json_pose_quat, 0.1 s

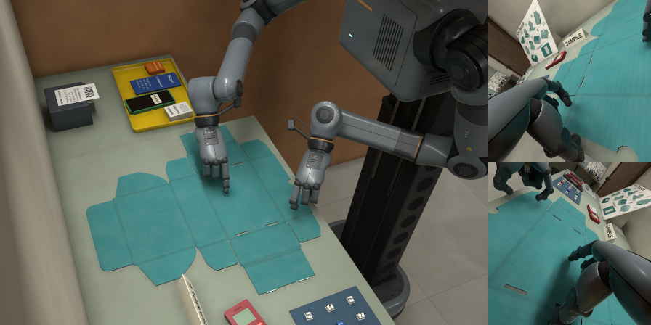R 473 -74 23, 0 0 -100, 20 98 0, 71, tips 17 -13 122, 29 105 124, 6 43 75, -13 40 67. L 307 94 23, 3 14 -99, -70 -70 -12, 32, tips 17 -13 113, 27 -80 114, 6 -44 74, -13 -40 66. Base. Camera 837 774 979, -33 -63 -70, -91 42 5
{"right": {"position": [0.473, -0.074, 0.023], "rotation": [0.000, 0.100, 0.995, 0.001], "gripper": 0.071, "thumb": [0.017, -0.013, 0.122], "index": [0.029, 0.105, 0.124], "middle": [0.006, 0.043, 0.075], "ring": [-0.013, 0.040, 0.067]}, "left": {"position": [0.307, 0.094, 0.023], "rotation": [0.071, -0.922, 0.380, 0.015], "gripper": 0.032, "thumb": [0.017, -0.013, 0.113], "index": [0.027, -0.080, 0.114], "middle": [0.006, -0.044, 0.074], "ring": [-0.013, -0.040, 0.066]}, "base": [0.000, 0.000, 0.000]}

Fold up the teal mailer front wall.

{"right": {"position": [0.472, -0.074, 0.022], "index": [0.029, 0.105, 0.123], "middle": [0.006, 0.043, 0.076], "ring": [-0.013, 0.040, 0.068]}, "left": {"position": [0.306, 0.094, 0.022], "gripper": 0.036, "thumb": [0.017, -0.010, 0.113], "index": [0.027, -0.082, 0.114], "middle": [0.006, -0.044, 0.075], "ring": [-0.013, -0.040, 0.067]}}
